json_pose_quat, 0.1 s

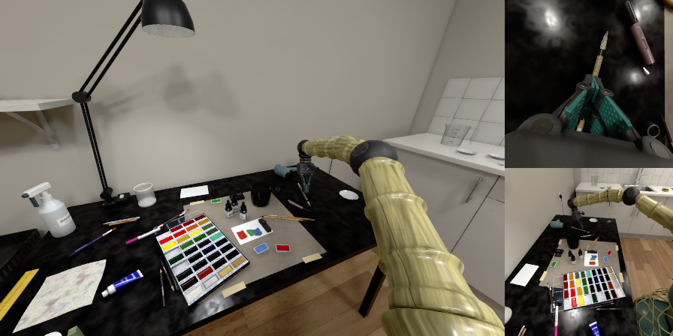R 867 -585 34, -32 9 -94, 28 96 -1, 0. Base. Camera 137 -30 561, 86 -29 -42, -32 -95 0
{"arm": {"position": [0.867, -0.585, 0.034], "rotation": [0.165, -0.141, -0.976, -0.021], "gripper": 0.000}, "base": [0.000, 0.000, 0.000]}

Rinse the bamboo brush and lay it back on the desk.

{"arm": {"position": [0.866, -0.590, 0.031], "rotation": [0.167, -0.141, -0.976, -0.021]}}
